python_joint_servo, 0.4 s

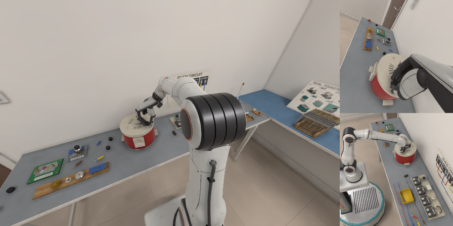R joints 9 8 101 18 74 -104, 588 51 176, -3 0 -100, 52 86 -1, 16, tips 21 46 176, 34 84 178, 8 85 177, -15 61 79, -31 60 72. Torso joints 384. Camera 21 123 682, 73 -30 -61, -38 -92 0
arm.servo_j([0.153, 0.141, 1.766, 0.316, 1.285, -1.810])
arm.gripper.move(0.016)
arm.move_thumb(0.021, 0.046, 0.176)
arm.move_index(0.034, 0.084, 0.178)
arm.move_middle(0.008, 0.085, 0.177)
arm.move_ring(-0.015, 0.061, 0.079)
arm.move_little(-0.031, 0.060, 0.072)
torso.move(0.384)

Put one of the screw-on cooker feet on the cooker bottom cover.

arm.servo_j([0.066, -0.043, 1.976, 0.278, 0.829, -1.065])
arm.gripper.move(0.001)
arm.move_thumb(0.023, 0.063, 0.171)
arm.move_index(0.033, 0.076, 0.176)
arm.move_middle(0.008, 0.076, 0.174)
arm.move_ring(-0.015, 0.062, 0.079)
arm.move_little(-0.031, 0.059, 0.072)
